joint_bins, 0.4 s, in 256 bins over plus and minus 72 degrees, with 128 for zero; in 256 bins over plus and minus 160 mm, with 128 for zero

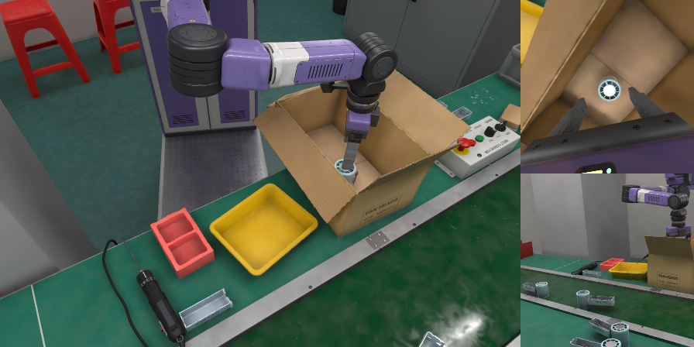R joints 1 95 -96 104 -86 83 31, 659 366 134, 0 0 -100, -94 33 0, 84. Torso joints 336. Camera 1284 59 802, -65 9 -75, 13 99 0

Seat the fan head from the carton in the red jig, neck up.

127 124 124 127 123 125 128 186 128
